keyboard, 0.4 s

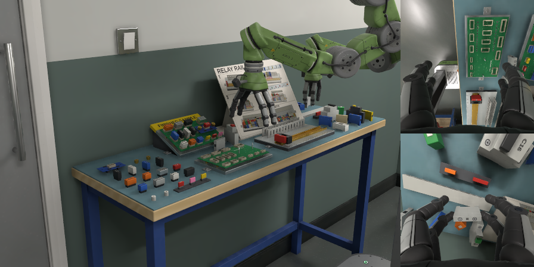R 511 472 2064, 0 100 1, -47 1 -88, 67, tips 18 -42 147, 18 41 146, -18 32 147, -18 -33 147. L 165 382 1426, 0 100 0, -66 0 76, 126, tips 18 74 147, 18 -74 147, -18 -74 147, -18 74 147. Base. Camera 545, 0 29 96, 100 1 0

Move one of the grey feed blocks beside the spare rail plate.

R> a13 r1 s75 q13
